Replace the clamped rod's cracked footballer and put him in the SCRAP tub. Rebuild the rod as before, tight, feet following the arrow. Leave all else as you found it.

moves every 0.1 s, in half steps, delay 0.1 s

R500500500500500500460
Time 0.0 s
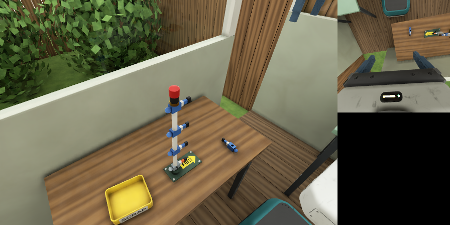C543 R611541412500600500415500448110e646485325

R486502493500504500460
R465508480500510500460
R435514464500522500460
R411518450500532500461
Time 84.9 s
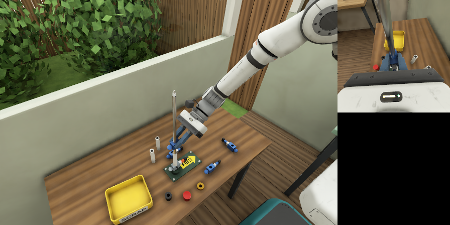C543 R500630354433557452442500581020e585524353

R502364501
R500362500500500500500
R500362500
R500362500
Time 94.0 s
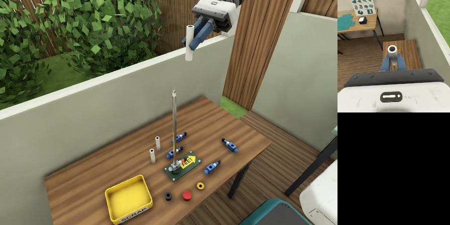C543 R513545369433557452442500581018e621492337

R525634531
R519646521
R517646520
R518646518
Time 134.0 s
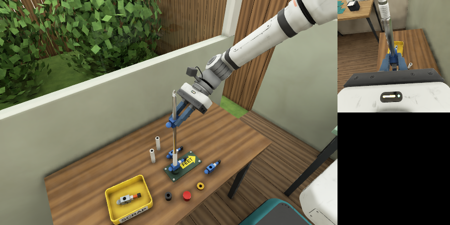C543 R501610354433557452442500581020e593512347

R500630500
R502616501
R502590501
R500564500
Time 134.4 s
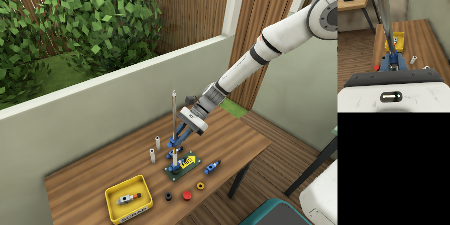C543 R501635355433557452442500581020e583526354

R500542500
R500532500
R500518500
hold
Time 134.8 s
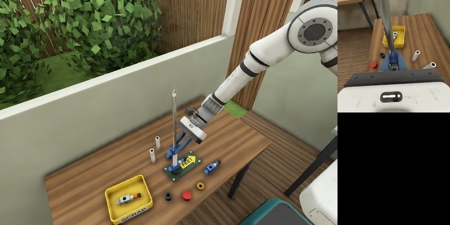C543 R501643355433557452442500581020e581530355

hold
R500502500500500500516
hold
hold
hold
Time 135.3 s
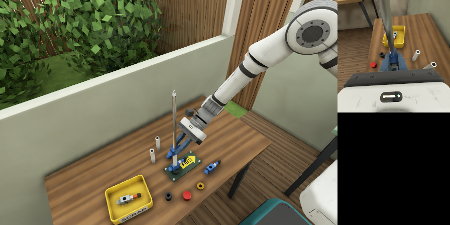C543 R501644355433557452442500581022e581531356

hold
hold
R504498502500500500510
R520492515
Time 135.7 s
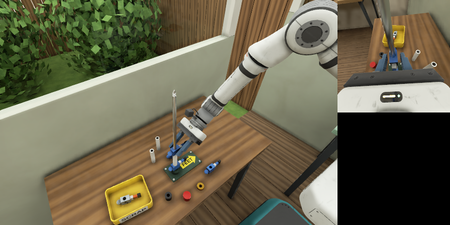C543 R501644355433557452442500581036e581531356

R539484529
R557476543
R562478550
R548492560
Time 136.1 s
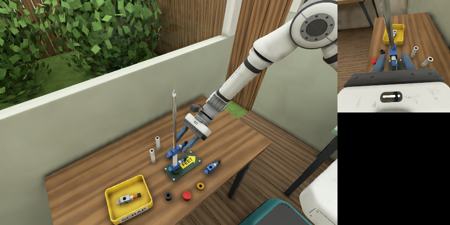C543 R507642360433557452442500581046e585528359

R521512569
R483532586
R452544592
R429548585
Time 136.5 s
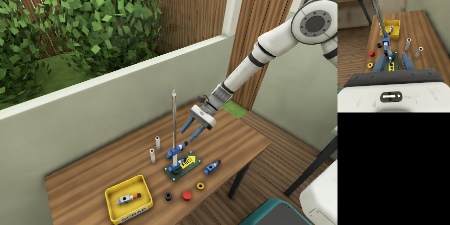C543 R512643373433557452442500581046e589531367

R417546565
R417536547
R430528536
R451520526
